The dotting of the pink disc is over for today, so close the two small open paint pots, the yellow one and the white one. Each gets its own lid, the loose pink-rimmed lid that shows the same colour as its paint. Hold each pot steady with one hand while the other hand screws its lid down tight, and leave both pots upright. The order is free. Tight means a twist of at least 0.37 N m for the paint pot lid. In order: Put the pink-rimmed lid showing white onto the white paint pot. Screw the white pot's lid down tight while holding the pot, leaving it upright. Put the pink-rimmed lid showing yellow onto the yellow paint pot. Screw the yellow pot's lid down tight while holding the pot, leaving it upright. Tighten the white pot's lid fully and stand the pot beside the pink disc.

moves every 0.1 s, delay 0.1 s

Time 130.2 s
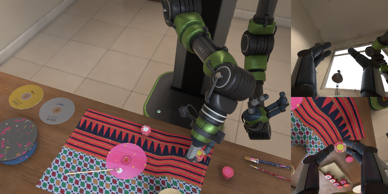C547 R537651348501600502568498573025t500479646i512521646m488521646e527598444 L601646394513402485401488493042t500530646i512471647m488471646e610648470

R528456520501486501500
R536446524501483501500
R540444528502481501500
R547450532502477501500t500508498
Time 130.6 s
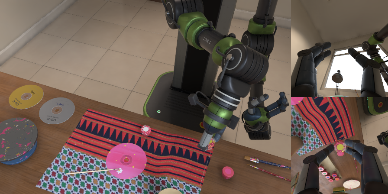C547 R545639353499600503557498582025t500479646i512521646m488521646e531602447 L601646394513402485401488493042t500530646i512471647m488471646e610648470

R553460536503474502500t500509497m500494498
R562475542503469502500t500510497i500493498m500493498
R568486546503466502500
R572495549504464502500t500509497
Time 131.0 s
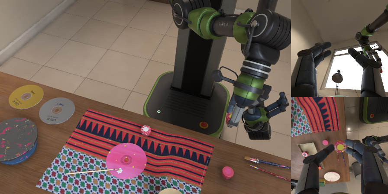C547 R562627364496600505532497595024t500480646i512521646m488521646e539605452 L601646394513402485401488493042t500530646i512471647m488471646e610648470

R573499549504464502500
R569503547505466502500
R564506543506468503500
R558511540508471503500
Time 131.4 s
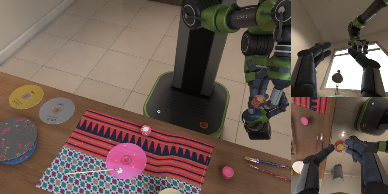C547 R584627378491599507495493600024t500480646i512521646m488521646e548607459 L601646394513402485401488493042t500530646i512471647m488471646e610648470

R551514536509474503500
R541517530508479502500
R529519523506485502500
R517521516503491501500
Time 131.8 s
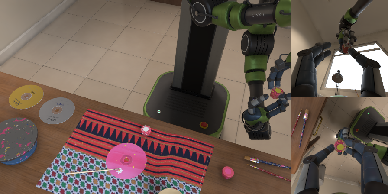C547 R599631388485598512469484594024t500480646i512521646m488521646e554606462 L601646394513402485401488493042t500530646i512471647m488471646e610648470

R507520510
R502517506
R499512504
R499507503500500499500
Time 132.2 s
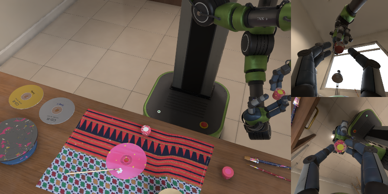C547 R602638391483598513464481591024t500480646i512521646m488521646e555608464 L601646394513402485401488493042t500530646i512471647m488471646e610648470

hold
hold
hold
hold
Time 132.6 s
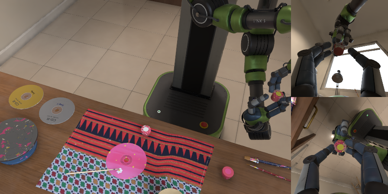C547 R602639392484598513464482591024t500480646i512521646m488521646e554609465 L601646394513402485401488493042t500530646i512471647m488471646e610648470

hold
hold
hold
hold
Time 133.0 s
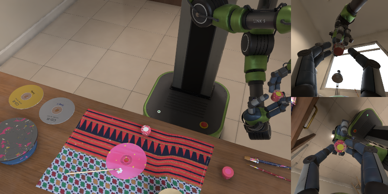C547 R602639392484598513464482591024t500480646i512521646m488521646e554609465 L601646394513402485401488493042t500530646i512471647m488471646e610648470

hold
hold
hold
hold
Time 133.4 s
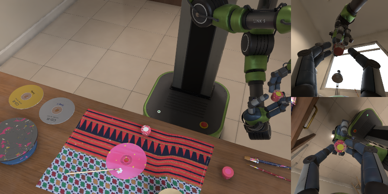C547 R602639392484598513464482591024t500480646i512521646m488521646e554609465 L601646394513402485401488493042t500530646i512471647m488471646e610648470

hold
hold
hold
hold
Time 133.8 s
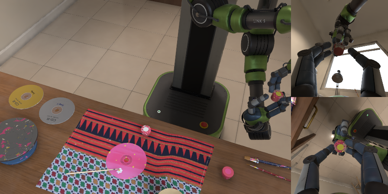C547 R602639392484598513464482591024t500480646i512521646m488521646e554609465 L601646394513402485401488493042t500530646i512471647m488471646e610648470

hold
L500499501t500496500i500503500m500503500
Lt500494500i500505500m500505500
Li500505500
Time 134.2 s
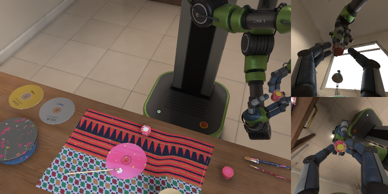C547 R602639392484598513464482591024t500480646i512521646m488521646e554609465 L601646394513402485401488493039t500529646i512472647m488473646e610648470

Lt500494500i500505500m500505500
L500498501t500494500i500505500m500505500
Lt500494500i500505500m500505500
Lt500494500i500505500m500505500
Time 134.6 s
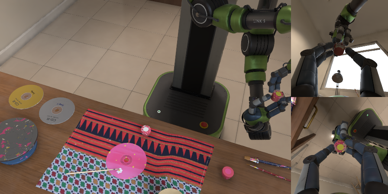C547 R602639391484598513464482591024t500480646i512521646m488521646e554609465 L601646393513402485401488493026t500521646i512478647m488478646e610648470

Lt500494500i500505500m500505500
Lt500500499i500505500m500505500
Li500505500m500500499
Lt500497499i500501500m500501500
